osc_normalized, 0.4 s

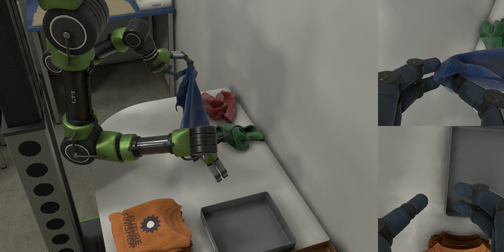R 419 -274 192, 38 0 -93, 16 -99 7, 30, tips 0 -24 146, 12 23 146, -12 23 146. L 437 77 357, 91 0 -42, -42 -17 -89, 0, tips 0 6 142, 12 -9 145, -12 -8 144. Base. Camera 61 -1103 1152, 23 72 -65, 95 -30 0

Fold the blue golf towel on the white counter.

[0.006, -0.001, 0.224, 0.000, 0.000, 0.000, 0.52, 0.000, 0.000, 0.000, 0.000, 0.000, 0.000, 0.000, 0.000, 0.000, 0.001, -0.004, 0.227, 0.000, 0.000, 0.000, 1.00, 0.000, 0.000, 0.000, 0.000, 0.000, 0.000, 0.000, 0.000, 0.000, 0.000, 0.000, 0.000]
